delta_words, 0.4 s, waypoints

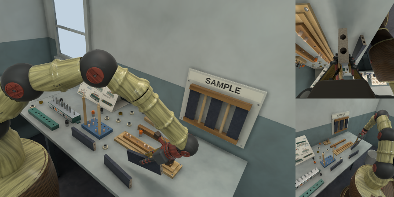R 45 693 663, -51 75 41, -62 1 -79, 15. Base. Camera 812, 4 48 88, 100 -9 0

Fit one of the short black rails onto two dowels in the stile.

R right 55 up 72 away 29 tipnear 19 tipright 24 close 15 B500500500
